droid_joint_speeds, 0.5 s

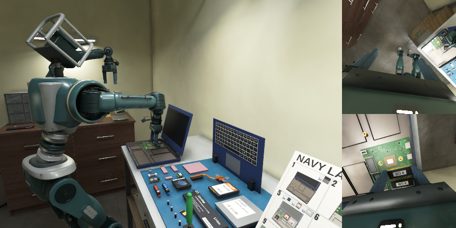R joints 86 20 -108 66 -76 73 -108, 528 -110 28, -15 9 -99, 49 87 1, 65. L joints 142 37 -124 80 -52 99 -146, 472 249 406, 0 0 -100, 0 -100 0, 110. Torso joints 406. Base. Camera -380 -999 490, 76 62 -21, 63 -78 -1

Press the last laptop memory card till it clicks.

[0.03, 0.02, 0.01, 0.04, 0.01, 0.02, 0.02, 0.40, 0.00, 0.00, 0.00, 0.00, 0.00, 0.00, 0.00, 0.00, 0.000, 0.000, 0.000, 0.000]
